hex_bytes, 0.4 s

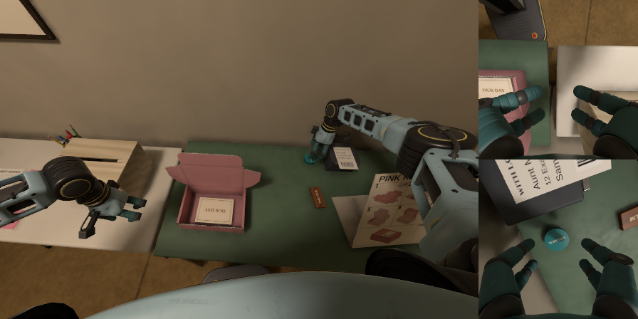R 336 619 481, -1 100 -1, -34 -1 -94, 67, tips 19 -42 131, 19 42 131, -19 42 131, -19 -42 131. L -333 531 170, 0 100 0, -100 0 6, 36, tips 19 26 110, 19 -26 111, -19 -26 110, -19 26 110. Base. Head -8 55. Camera 703, 0 82 57, 100 0 0

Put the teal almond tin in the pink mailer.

7FA80782780080080064C800800800800800800800800800800800800800800800800800800AD0800800800800800800800800800800800800800800800800800
